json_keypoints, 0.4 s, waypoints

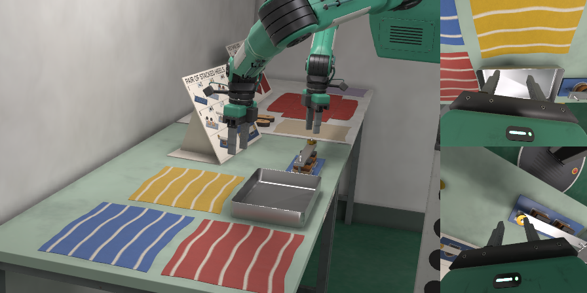R 344 -160 114, 0 0 -100, -67 74 0, 43. L 421 335 149, 0 0 -100, -8 -100 0, 61. Base. Camera -164 1933 614, 36 -90 -26, -92 -38 6
{"right": {"points": [343.9, -160.0, 234.1, 365.1, -183.6, 114.1, 322.9, -136.6, 114.1]}, "left": {"points": [421.6, 335.1, 269.5, 418.2, 294.5, 149.6, 424.6, 374.8, 149.3]}, "base": [0.0, 0.0, 0.000]}

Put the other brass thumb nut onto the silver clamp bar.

{"right": {"points": [372.2, -300.1, 229.6, 381.9, -330.2, 109.6, 364.2, -269.7, 109.6]}, "left": {"points": [421.3, 333.8, 270.2, 417.9, 293.3, 150.3, 424.3, 373.6, 150.1]}}
